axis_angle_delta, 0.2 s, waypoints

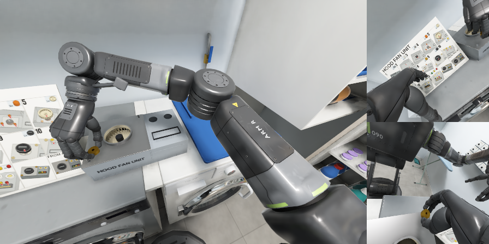R 416 129 145, -1 0 -100, -82 57 0, 19, tips 16 31 124, 24 65 125, 6 64 125, -10 42 56, -22 42 51. L 332 423 203, 0 0 -100, -100 9 0, 96, tips 15 12 123, 21 -106 124, 4 -106 125, -13 -107 122, -28 -104 102. Base. Head -20 35. Camera 143 -27 443, 68 -28 -67, -34 -94 5

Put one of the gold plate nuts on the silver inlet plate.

right position: 0.2 3.2 -1.3; rotation: 0.05 -0.12 0.99 4.4; gripper: 0.5; thumb: 0.1 0.7 -0.2; index: -0.1 -0.3 -0.1; middle: 0.0 -0.3 -0.2; ring: 0.1 -0.1 0.0; little: 0.1 0.0 0.0
left position: -0.1 -0.1 0.1; rotation: -0.42 -0.45 0.79 0.5
base: 0.0 0.0 -0.1
head: 0.5 0.0
